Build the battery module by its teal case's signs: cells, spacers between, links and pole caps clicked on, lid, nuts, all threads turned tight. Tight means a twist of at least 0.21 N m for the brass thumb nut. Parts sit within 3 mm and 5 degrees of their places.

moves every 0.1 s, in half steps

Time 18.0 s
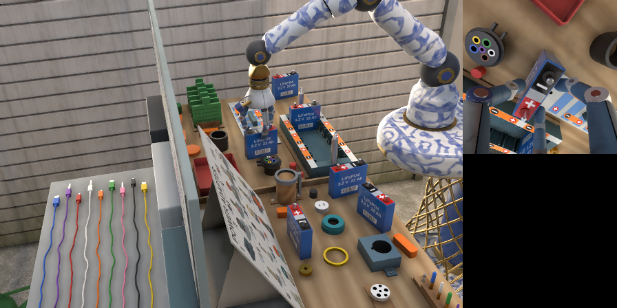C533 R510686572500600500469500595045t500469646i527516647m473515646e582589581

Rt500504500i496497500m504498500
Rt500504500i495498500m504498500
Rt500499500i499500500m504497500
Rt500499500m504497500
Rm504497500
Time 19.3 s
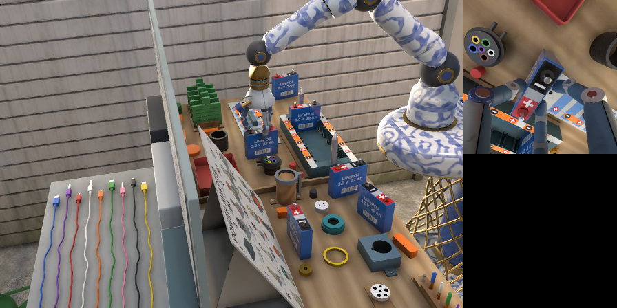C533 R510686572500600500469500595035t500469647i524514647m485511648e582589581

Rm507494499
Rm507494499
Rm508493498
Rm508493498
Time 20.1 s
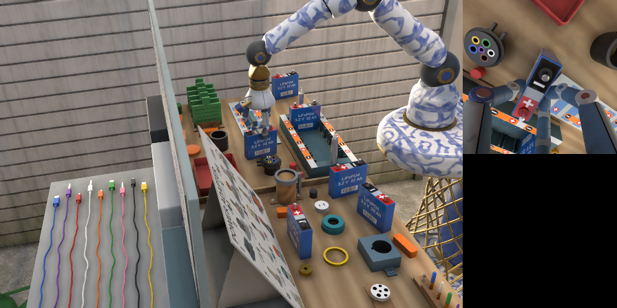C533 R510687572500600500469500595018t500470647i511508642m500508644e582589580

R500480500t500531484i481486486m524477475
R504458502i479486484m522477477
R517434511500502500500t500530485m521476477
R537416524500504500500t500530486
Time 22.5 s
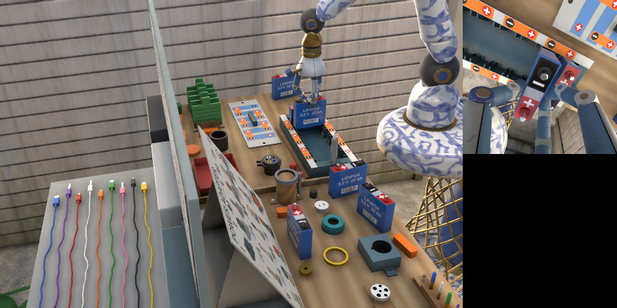C533 R551675596501600496488504599018t500471646i511508642m500508644e617568588

R500504500500506500500
R500506500498504499500t501531484m515471480
R500506500
R502506501t501531484m514470480
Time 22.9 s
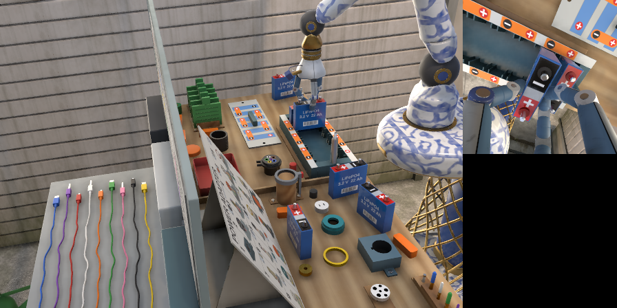C533 R551677595501600495490505599017t500471646i510508642m500508645e616568588

R502506501
R502508501
R500508500
R501508498t501532484m513470481
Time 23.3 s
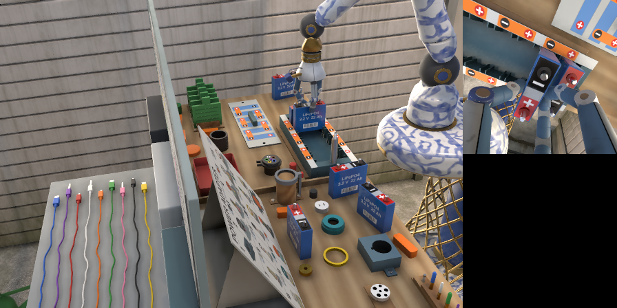C533 R551679596501600495490505599017t500470646i510508642m500508645e615569588

R501506498500500500500
R501506498
R501506498502500501500t501532483m512469481
R501506498
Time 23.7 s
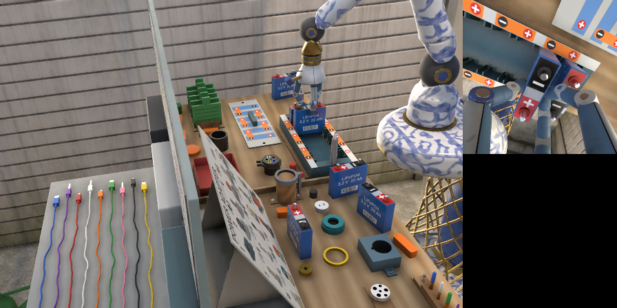C533 R551681595500600496490504599017t500471646i510508642m500508645e614569588

R501506498
R501506498500502500500t501532483m511469482
R501506498502502501500t501532483
R503506499t501532483m510468482
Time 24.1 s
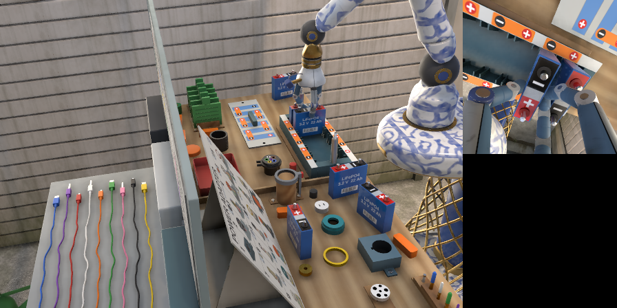C533 R551683595500600498490502600017t500471646i510508642m500508645e613569588

R503506499t501532483
R501506498500500500500t501532483
R501506498502500501500t501532483
R501504498t501532483
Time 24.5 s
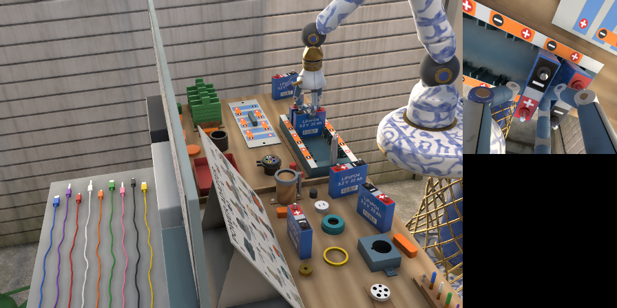C533 R551684595499600499490501599017t500470646i510508642m500508645e612569587

Rt501532483i480489485
R500496500t501532483
Rt501532483
Rt501532483
Rt501532483i480489485
Rt502532483
Rt502532483
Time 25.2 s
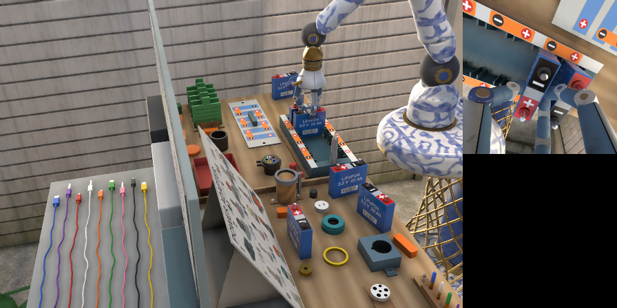C533 R551684595499600499490501599017t500470646i510508642m500508645e612569587

R501500498t501517493i489494493m508483491
R501502498t500501500i499500500m501500500
Rt500499500i501500500m499500500
R501502498t500498500i501501500m498500500
R501502498t500498500i502501500m498499499
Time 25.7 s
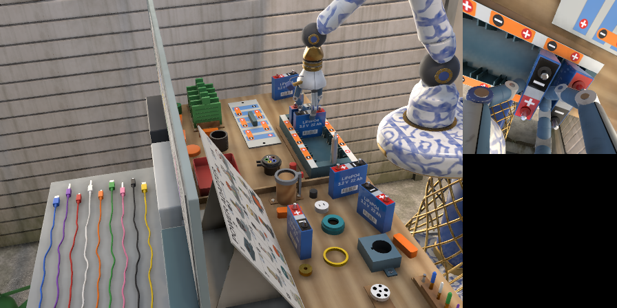C533 R551684595499600499490501600022t500468647i511509642m497511646e612569587

Rt500498500i503501500m498499499
R502500496t500495500i511505503m489502500
R502496496t500497500i516506504m481506500
R499486497t500499500i519507505m473506499
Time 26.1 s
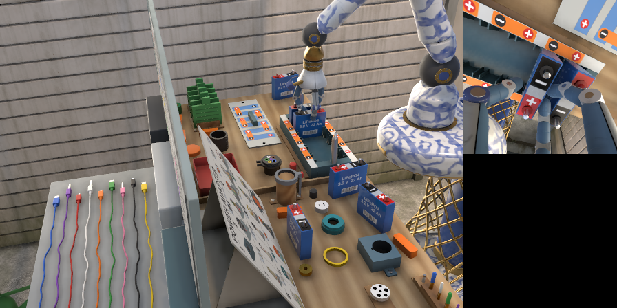C533 R551684594499600499490501600036t500464647i519512644m487515646e613569587

R498468499t500502500i518507505m474505499
R497446514498498499500t500498500i517508503m476505498
R493426535500492500500i507504501m486503500
R486426567501484498500t500498500i500501499m499500501
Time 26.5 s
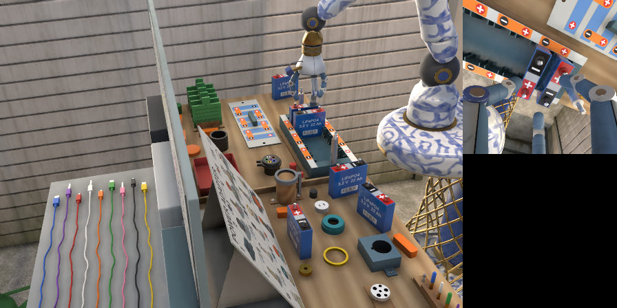C533 R550671599499600499486501599064t500463647i536519648m461520645e618567587

R482446599501478498500t500501500i496499499m506499502
R477468623503474499500i496499499m508498502
R476486634503474499500
R476498634503478499500
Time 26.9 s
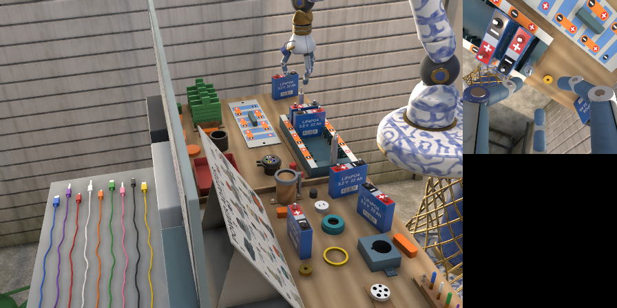C533 R545665625500600499469501595056t500464647i532518647m468518647e614569593

R476508634502486501500
R476514634502492501500
R477518632
R476522629
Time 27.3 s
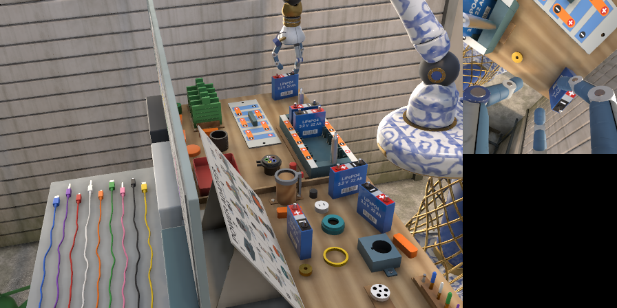C533 R540668652501600499464501593055t500464647i531518647m469518647e602577605

R478522621
R482520601
R487516572
R492510541
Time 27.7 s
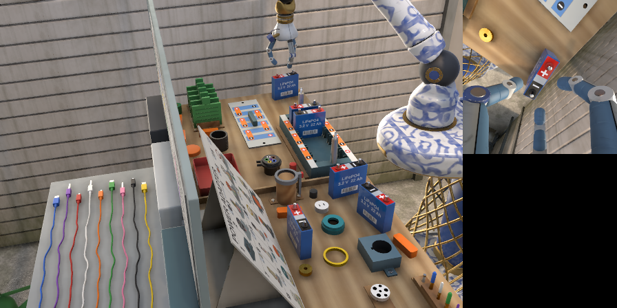C533 R537671671501600499464501593055t500464647i531518647m469518647e594588618

hold
R498500504
hold
hold
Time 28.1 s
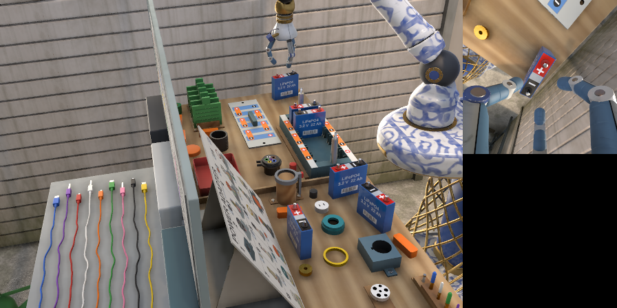C533 R537671673500600500464500593055t500464647i531518647m469518647e594589619

R500514500
R501530498
R501538498
R501536498
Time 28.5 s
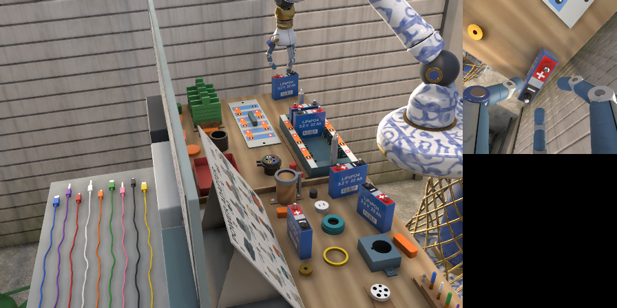C533 R537677672500600500464500593055t500464647i531518647m469518647e593590619

R500536500
R500536500500498500500t500503500i498499500m503498500
R500534500t500506500i496497500m505497500
R501528498
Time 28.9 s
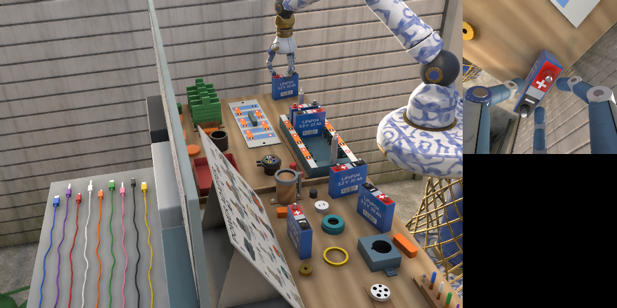C533 R537685672500600500463500593049t500468647i529517647m472516647e591592621

R500516500t500506500i496498500m505497500
Rt500506500i496498500m505497500
Rt500506500i496498500m505497500
Rt500500499i496498500m505497500
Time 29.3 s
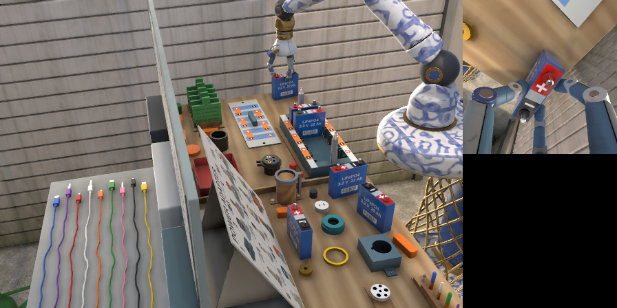C533 R537686672500600500463500593039t500473647i525515647m477514647e591593621

R500500500i496497500m500500499
Rt500500499i496497500
Ri496497500
Rt500500501i495497500m499500500
Ri495497499
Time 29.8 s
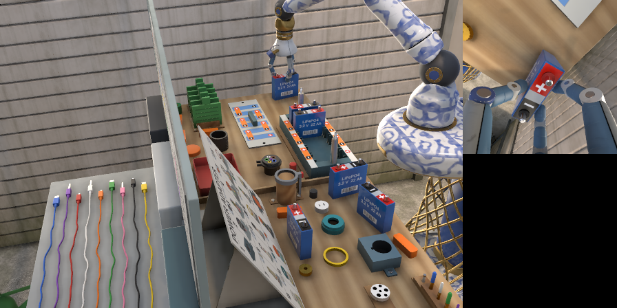C533 R537686672500600500463500593038t500471647i522513647m476514646e591593621

Rt500506498i493495497m506496498
Rt500517493i482488490m519489491
Rt500527487i472482481m529483482
Rt500528485i472481479m527482481
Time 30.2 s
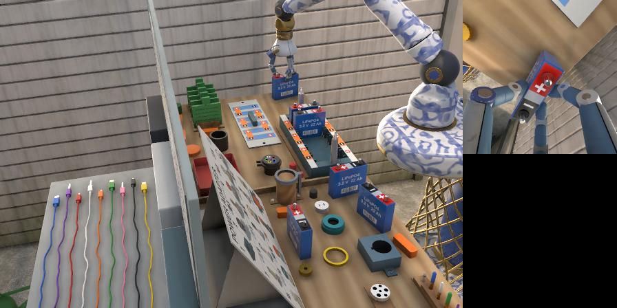C533 R537686672500600500463500593024t500473646i511511644m488512642e590593621

Rt500531484i480480483m518483487
Rt500532483i488480488m509483492
Rt500529486i482482484m516484487
hold
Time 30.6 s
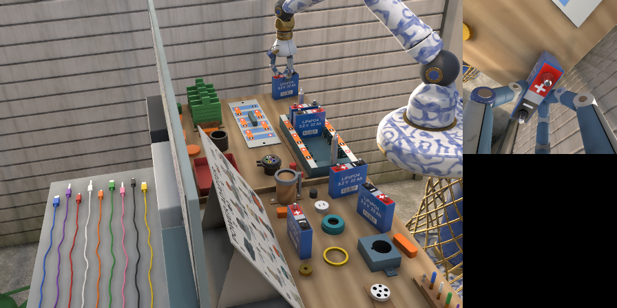C533 R537686672500600500463500593018t500473646i506511642m493511640e590593621

hold
hold
R501480498
R501458494
R505432473500502500500
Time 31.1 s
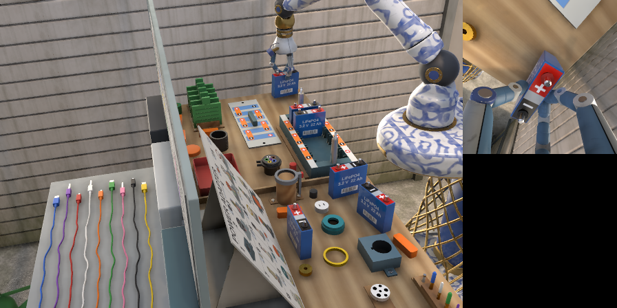C533 R537683672500600500463500593018t500473646i505511642m494511640e591591620

R508412450500504500500
R513408423500504500500
R517414407498504499500
R518424396498506499500
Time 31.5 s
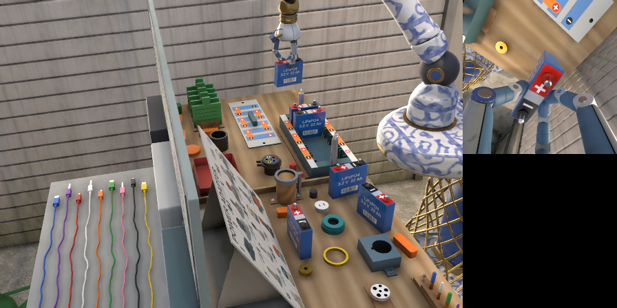C533 R539666657500600500466500594018t500473646i505511642m494511640e600580609

R518430392498506499500
R518436388498506499500
R519440386496504498500
R521444382496506498500
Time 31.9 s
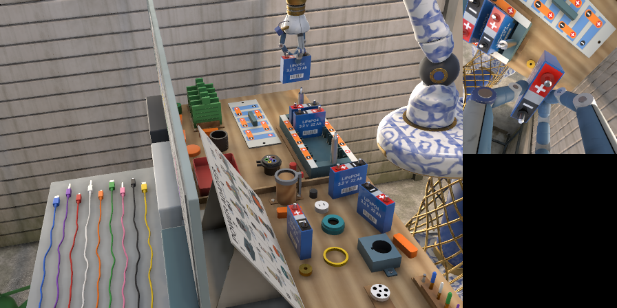C533 R543653634500600499469500595018t500473646i505511642m493511640e612571596

R520448380
R521458378498506499500
R521470376498506499500
R521492376496506498500
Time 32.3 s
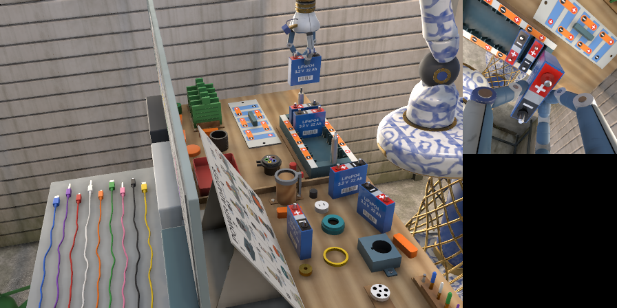C533 R548645609500600499474501596018t500473646i505511642m494511640e624566588

R520518380496504498500
R517554398496504498500
R515582420498506499500
R509598448498506499500
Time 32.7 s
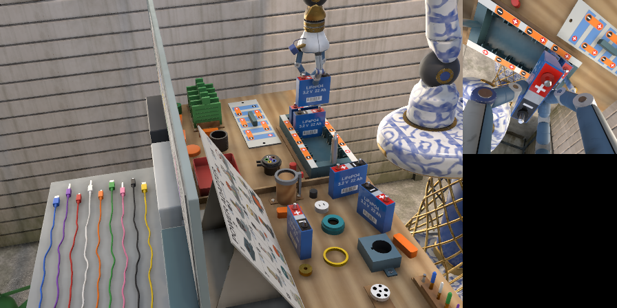C533 R551655588501600498477502597018t500473646i505511642m494511640e627565585

R507598470498504499500
R505576487498504499500
R502550496
R500522500
